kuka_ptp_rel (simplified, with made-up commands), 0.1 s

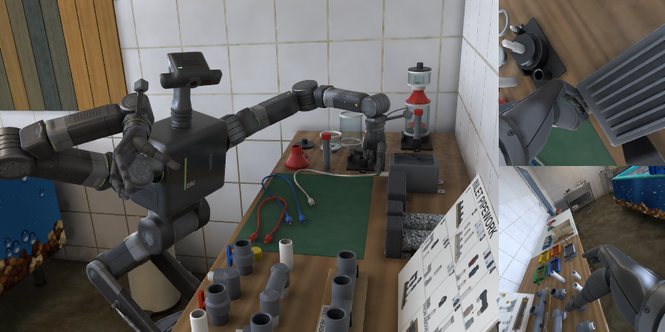R joints 37 117 20 138 -103 102 -19, 361 -414 306, 87 -10 -48, -16 -99 -7, 96, tips 15 -12 123, 21 106 124, 4 106 125, -13 107 122, -28 104 102. L joints 131 64 -119 85 -80 92 -51, 518 424 44, 21 -51 -83, 31 -77 55, 3, tips 13 -36 124, 23 -56 124, 6 -51 126, -10 -43 56, -22 -42 51. Torso joints 169. Base. Camera 1101 -1052 669, -57 75 -35, 81 58 -7

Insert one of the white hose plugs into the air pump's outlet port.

R: PTP_REL {A1 0.24, A2 -0.11, A3 -0.05, A4 0.06, A5 0.03, A6 0.12, A7 -0.09}
L: PTP_REL {A1 0.43, A2 0.87, A3 0.07, A4 1.43, A5 -0.29, A6 0.30, A7 0.65}
L: GRIP(0.0)
